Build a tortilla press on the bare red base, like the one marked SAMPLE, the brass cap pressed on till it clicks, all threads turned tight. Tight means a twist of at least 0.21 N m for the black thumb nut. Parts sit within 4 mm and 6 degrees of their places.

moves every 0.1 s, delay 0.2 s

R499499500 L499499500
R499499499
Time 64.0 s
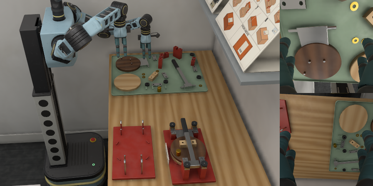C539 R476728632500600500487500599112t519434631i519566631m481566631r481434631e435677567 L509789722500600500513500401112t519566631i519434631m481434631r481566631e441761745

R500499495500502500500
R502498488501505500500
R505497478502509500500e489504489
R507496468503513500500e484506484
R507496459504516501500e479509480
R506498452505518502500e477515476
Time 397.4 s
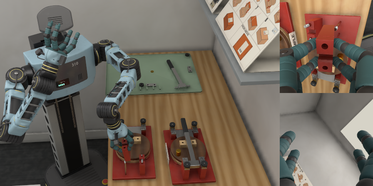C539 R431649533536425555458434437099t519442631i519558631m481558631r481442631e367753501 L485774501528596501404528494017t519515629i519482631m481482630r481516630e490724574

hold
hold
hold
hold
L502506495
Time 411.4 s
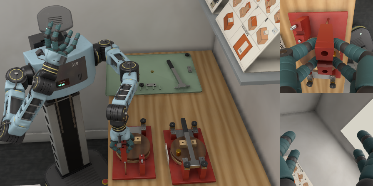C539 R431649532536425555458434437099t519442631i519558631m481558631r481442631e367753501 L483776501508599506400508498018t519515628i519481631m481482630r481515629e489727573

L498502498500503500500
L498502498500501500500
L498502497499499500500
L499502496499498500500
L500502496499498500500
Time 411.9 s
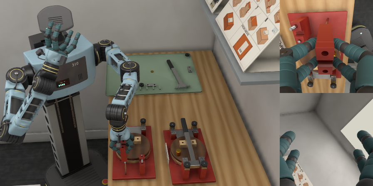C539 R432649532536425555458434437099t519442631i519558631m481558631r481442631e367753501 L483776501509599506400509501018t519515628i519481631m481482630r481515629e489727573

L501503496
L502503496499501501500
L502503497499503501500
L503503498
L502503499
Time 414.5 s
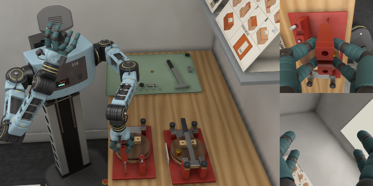C539 R431649532536425555458434437099t519442631i519558631m481558631r481442631e367753501 L483776501509599506400509500018t519515628i519481631m481482630r481515629e489726573

L499503497499498500500
L500503497499498500500
hold
L501503497499501500500
L501503498499503500500
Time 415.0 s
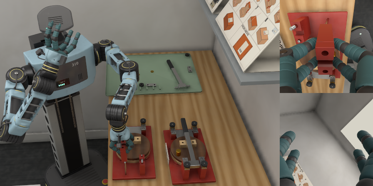C539 R431649533536425555458434437099t519442631i519558631m481558631r481442631e367753501 L483776501508599506400509498018t519515629i519481631m481482630r481515629e488726572

L501503498499503500500
L501503498
L501503499499499500500
hold
L500503498
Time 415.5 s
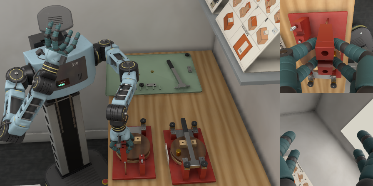C539 R431649532536425555458434437099t519442631i519558631m481558631r481442631e367753501 L483776501509599506400509501018t519515629i519481631m481482630r481515629e488726573

L500505498
L500508498
L500511498
L501513498
L501513497
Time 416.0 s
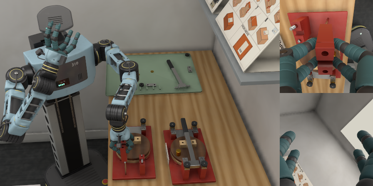C539 R431649533536425555458434437099t519442631i519558631m481558631r481442631e367753501 L483776501509599506400509500018t519515628i519481631m481482630r481515629e488726573

hold
hold
hold
L502508497
L501504498
L500501500
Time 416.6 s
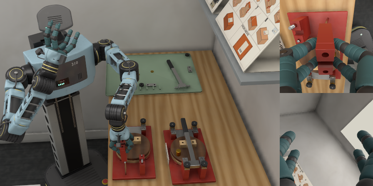C539 R431649533536425555458434437099t519442631i519558631m481558631r481442631e367753501 L483777501509599505400509499018t519515628i519481631m481482630r481515629e489727573

L500497501
L499491502
L499485502
L498480503
L499479504
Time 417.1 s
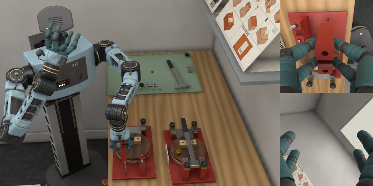C539 R432650531536424555458434437099t519442631i519558631m481558631r481442631e367753501 L483775501509599506400509500018t519515628i519481631m481482630r481515630e490725574

L499485504
hold
L500497501
hold
hold
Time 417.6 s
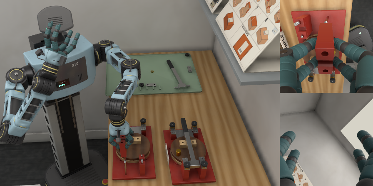C539 R431649532536425555458434437099t519442631i519558631m481558631r481442631e367752501 L482769501509599506400509500018t519515628i519481631m481482630r481516630e490723574

hold
L499499504 B501500500
L500499506 B503498500
L500499508 B505497500
L500500509 B507496500
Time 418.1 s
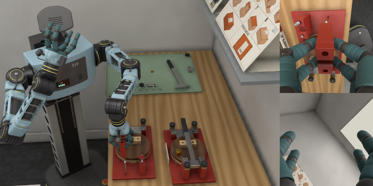C539 R431649532536425555458434437099t519442631i519558631m481558631r481442631e367752501 L482769502509599506400509500018t519515628i519481631m481482630r481516630e491723574

L498499512 B508495501
L499499515 B510494501
L498498517 B511493500
L499499518e514498511 B512493500
L499499519e514498511 B512492501
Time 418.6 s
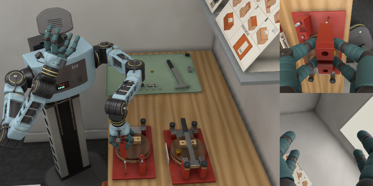C539 R432649526536425555458434437099t519442631i519558631m481558631r481442631e367752495 L483769501509599505400509500018t519515628i519481631m481482630r481516630e497724572

L499499520e514498512 B513492501
L498499520 B513492501
L498499520 B513492500
L499499519 B512492500
L499498518 B512493500
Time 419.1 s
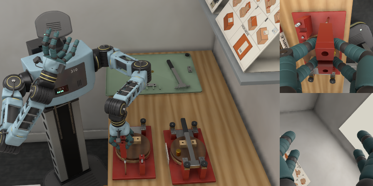C539 R433649517536425555458434437099t519442631i519558631m481558631r481442631e368752487 L483769501509599505400509499018t519515628i519481631m481482630r481516630e504723570

L499498517 B510494501
L499499515 B509495501
L499499513 B507496500
L499499511 B506497500
L499499508 B504497500
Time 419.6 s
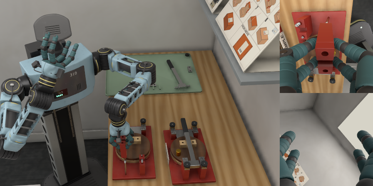C539 R433649511536425555459434437099t519442631i519558631m481558631r481442631e368752480 L483769501509599506400509499018t519515628i519481631m481482630r481516630e508723568

hold
hold
hold
hold
hold
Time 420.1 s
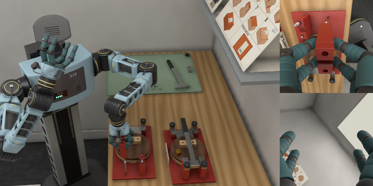C539 R433649510536425555458434437099t519442631i519558631m481558631r481442631e368752479 L482769501509599506400509499018t519515628i519481631m481482630r481516630e509723568

hold
hold
hold
hold
L501499500504499502500
L503500498508498504500
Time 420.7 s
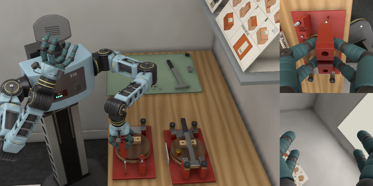C539 R433649510536424555459434437099t519442631i519558631m481558631r481442631e368752479 L483769501509599506400509499018t519515628i519481631m481482630r481516630e509723568

L504501496510498505500
L504502495510498505500e486498486
L503504497508498504500e488497488
L502506499505499502500e492498493
L501508501e496501496
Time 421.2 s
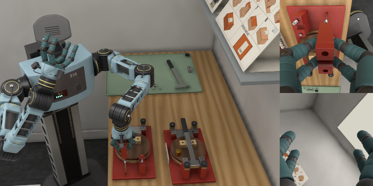C539 R433650510536424555459434437099t519442631i519558631m481558631r481442631e368752479 L484770500501598519400502497018t519515628i519481631m481482630r481516630e505723563

L500509501e498503498
Le499502499
hold
hold
hold
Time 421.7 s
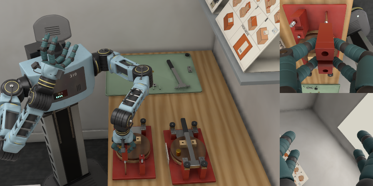C539 R433649510536425555459434437099t519442631i519558631m481558631r481442631e368752479 L484774499501598521400501497018t519515628i519481631m481482630r481516630e504724562

L500499502
hold
L500500502
L499502501
L499503501
L499504502
L500504502
L500504502
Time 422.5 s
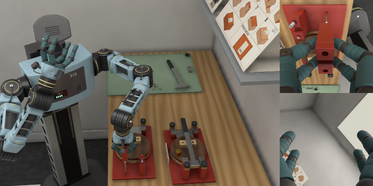C539 R433649510536425555459434437099t519442631i519558631m481558631r481442631e368752479 L484775499501598521400501497018t519515628i519481631m481482630r481516630e504725562

hold
hold
hold
hold
hold
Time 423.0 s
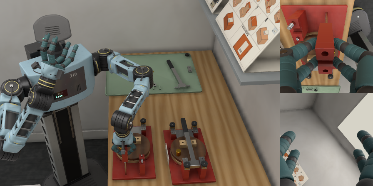C539 R433649510536425555459434437099t519442631i519558631m481558631r481442631e368752479 L484777500501598521400501497018t519515628i519481631m481482630r481516630e504725562

hold
L499499501
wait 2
L499503501
L499507501
L499509502
L500508502
L500506502
L500505501
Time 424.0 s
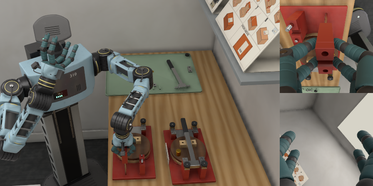C539 R433649510536425555459434437099t519442631i519558631m481558631r481442631e368752479 L484779500501598521400501497018t519515628i519481631m481482630r481516630e504727562

hold
hold
hold
hold
L499510502
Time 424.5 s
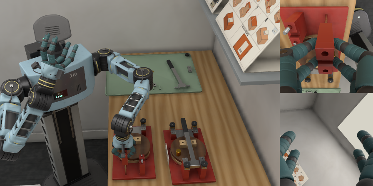C539 R433649510536425555459434437099t519442631i519558631m481558631r481442631e368752479 L484781499501598521400501497018t519515628i519481631m481482630r481516630e504728562

L499521502
L499531502
L500533501
L500533501
L499530502e497512497
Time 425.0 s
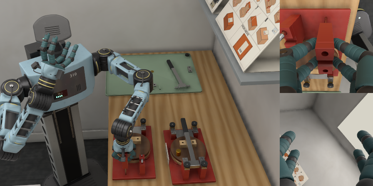C539 R433649510536425555459434437099t519442631i519558631m481558631r481442631e368752479 L484791500501598521400501497018t519515628i519481631m481482630r481516630e504732562

L499523501t499482493m501533482r501469483
L499516502
L500509502
L499503501
hold
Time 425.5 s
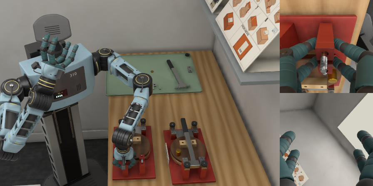C539 R433650510536425555459434437099t519442631i519558631m481558631r481442631e368752479 L484801500501598521400501497018t518515629i519481631m481482630r481515630e504736561

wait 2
L499501501t500486494i500526488m500526488r500476488
Lt500495498i500509497m500509497r500491497
Lt500501500i500499500m500499500r500501500
Lt500503500i500497500m500497500r500503500
Lt500505500i500496500m500496500r500505500
hold
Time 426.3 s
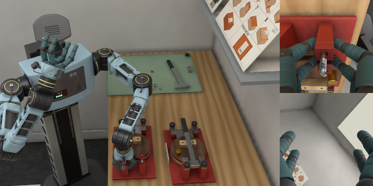C539 R433649510536425555459434437099t519442631i519558631m481558631r481442631e368752479 L484801500501598521400501497022t518517629i519479631m481479631r481517630e504736561

L500499502r500504500
Lt500503501r500504501
L500496502t500503502i500499500
L500483501t500503502m500499501r500503501
L501467504i500502500m500501500r500499500
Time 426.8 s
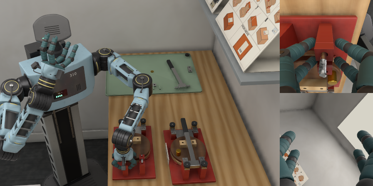C539 R433649510536425555459434437099t519442631i519558631m481558631r481442631e368752479 L484801500501598521400501497031t518522630i519476631m481476631r481523631e504736561

L506458518500499500500i500501500m500500501r500501500
L513459536e526480529
L521472554499498500500i500499500e536486546
L525486566499498500500e539491561
L528495572498497500500
